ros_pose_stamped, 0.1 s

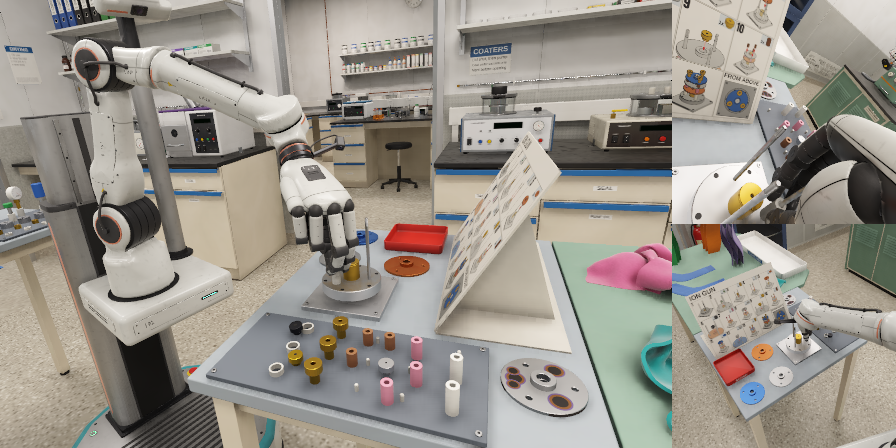R 609 144 76, 5 -4 -100, 92 -38 6, 5, tips 21 53 176, 34 80 178, 8 79 177, -15 61 80, -31 59 72. Base. Camera 1050 -327 373, -64 70 -33, 75 65 -7
pose: {position: {x: 0.6094, y: 0.1440, z: 0.0763}, orientation: {x: 0.830, y: 0.556, z: 0.010, w: 0.032}}
gripper: {position: 0.0051}
thumb: {thumb_x: 0.0211, thumb_y: 0.0531, thumb_z: 0.1763}
index: {index_x: 0.0340, index_y: 0.0800, index_z: 0.1776}
middle: {middle_x: 0.0081, middle_y: 0.0792, middle_z: 0.1772}
ring: {ring_x: -0.0146, ring_y: 0.0608, ring_z: 0.0797}
little: {little_x: -0.0313, little_y: 0.0594, little_z: 0.0722}
base: {forward: 0.0000, left: 0.0000, turn_left: 0.000}

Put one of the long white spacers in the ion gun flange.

pose: {position: {x: 0.6093, y: 0.1442, z: 0.0755}, orientation: {x: 0.830, y: 0.556, z: 0.010, w: 0.032}}
gripper: {position: 0.0074}
thumb: {thumb_x: 0.0213, thumb_y: 0.0529, thumb_z: 0.1760}
index: {index_x: 0.0340, index_y: 0.0820, index_z: 0.1776}
middle: {middle_x: 0.0081, middle_y: 0.0812, middle_z: 0.1772}
ring: {ring_x: -0.0149, ring_y: 0.0612, ring_z: 0.0795}
little: {little_x: -0.0304, little_y: 0.0589, little_z: 0.0723}
